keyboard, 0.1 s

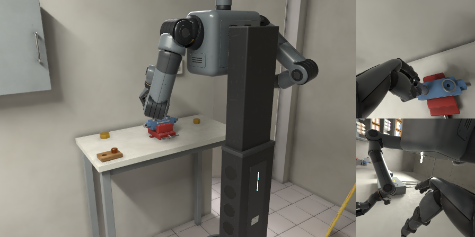R 146 191 1524, -94 12 32, -32 -67 -67, 96, tips 17 -13 122, 29 106 123, 6 107 125, -18 107 121. L -143 409 1535, 24 97 1, 74 -17 -65, 11, tips 17 -33 123, 25 -63 124, 6 -59 124, -14 -43 56. Base. Camera 1420, 0 29 96, 100 1 0

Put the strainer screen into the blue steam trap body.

L> a2 f2 x11
